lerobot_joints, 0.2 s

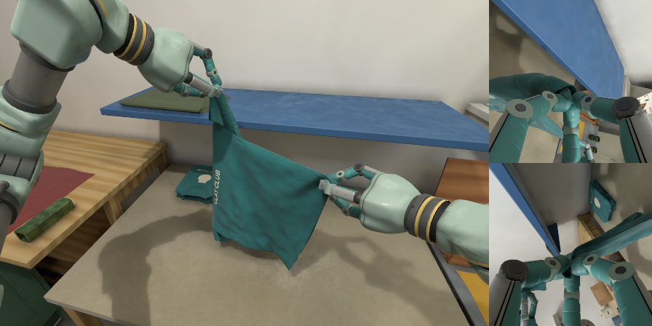R joints 117 48 -116 139 24 -45 -19, 498 -47 351, 68 68 -28, -68 44 -59, 0, tips 0 -10 144, 5 4 141, -6 5 142. L joints 94 46 -40 112 114 -110 -102, 542 193 508, 74 -41 -53, 54 -11 83, 0, tips 0 10 144, 5 -5 142, -5 -2 141. Torso joints 361. Base. Head 14 32. Camera 113 23 618, 82 21 -53, 25 -97 0
{"right_j1.pos": 117.3, "right_j2.pos": 48.3, "right_j3.pos": -116.5, "right_j4.pos": 138.7, "right_j5.pos": 24.3, "right_j6.pos": -44.7, "right_j7.pos": -19.1, "right_grip.pos": 0, "right_thumb_x.pos": 0.0, "right_thumb_y.pos": -9.7, "right_thumb_z.pos": 143.6, "right_index_x.pos": 4.7, "right_index_y.pos": 4.0, "right_index_z.pos": 141.2, "right_middle_x.pos": -5.5, "right_middle_y.pos": 5.0, "right_middle_z.pos": 141.8, "left_j1.pos": 94.0, "left_j2.pos": 46.2, "left_j3.pos": -40.4, "left_j4.pos": 112.4, "left_j5.pos": 113.9, "left_j6.pos": -110.1, "left_j7.pos": -101.9, "left_grip.pos": 0, "left_thumb_x.pos": 0.0, "left_thumb_y.pos": 10.1, "left_thumb_z.pos": 144.0, "left_index_x.pos": 5.1, "left_index_y.pos": -4.8, "left_index_z.pos": 142.2, "left_middle_x.pos": -4.8, "left_middle_y.pos": -1.6, "left_middle_z.pos": 141.3, "t1.pos": 361.4, "forward.pos": 0.0, "left.pos": 0.0, "turn_left.pos": 0.0, "pan.pos": 14.4, "tilt.pos": 31.5}

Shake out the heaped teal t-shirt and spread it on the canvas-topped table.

{"right_j1.pos": 129.5, "right_j2.pos": 48.3, "right_j3.pos": -124.5, "right_j4.pos": 137.1, "right_j5.pos": 33.4, "right_j6.pos": -38.6, "right_j7.pos": -28.4, "right_grip.pos": 8, "right_thumb_x.pos": 0.0, "right_thumb_y.pos": 7.9, "right_thumb_z.pos": 132.9, "right_index_x.pos": -14.1, "right_index_y.pos": -7.8, "right_index_z.pos": 125.9, "right_middle_x.pos": 14.5, "right_middle_y.pos": -7.8, "right_middle_z.pos": 125.5, "left_j1.pos": 94.1, "left_j2.pos": 46.4, "left_j3.pos": -42.2, "left_j4.pos": 114.6, "left_j5.pos": 113.5, "left_j6.pos": -110.2, "left_j7.pos": -97.7, "left_grip.pos": 10, "left_thumb_x.pos": 0.0, "left_thumb_y.pos": -9.3, "left_thumb_z.pos": 131.6, "left_index_x.pos": -16.3, "left_index_y.pos": 9.0, "left_index_z.pos": 124.4, "left_middle_x.pos": 15.4, "left_middle_y.pos": 9.0, "left_middle_z.pos": 124.8, "t1.pos": 361.1, "forward.pos": 0.0, "left.pos": 0.0, "turn_left.pos": 0.0, "pan.pos": 14.4, "tilt.pos": 31.6}
